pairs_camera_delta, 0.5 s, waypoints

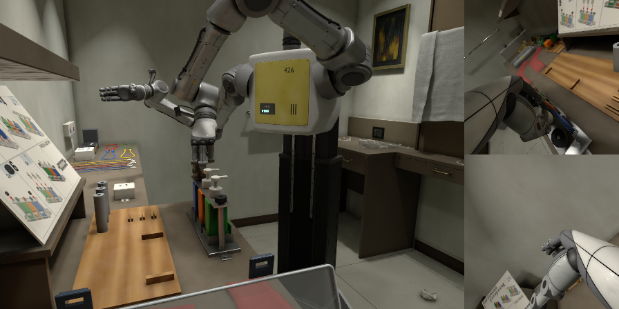R -445 -249 1188, -1 23 -97, -100 9 3, 104, tips 9 -10 133, 25 112 135, 7 113 135, -11 113 131. L -89 46 856, 1 98 20, -5 -20 98, 23, tips 15 -30 134, 26 -68 135, 6 -70 135, -11 -45 63. Base. Camera 361, -1 -98 -20

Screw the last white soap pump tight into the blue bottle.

R: position x=+0 y=+0 z=+0 rotation rx=+0.0 ry=+0.0 rz=+0.1 | L: position x=+1 y=+0 z=+1 rotation rx=+0.6 ry=+59.6 rz=+12.4 grip=-15 thumb thumb_x=+1 thumb_y=-21 thumb_z=-7 index index_x=-2 index_y=+9 index_z=-3 middle middle_x=+0 middle_y=+10 middle_z=-4 ring ring_x=+0 ring_y=-1 ring_z=-3 | base forward=+0 left=+0 turn_left=+0.0
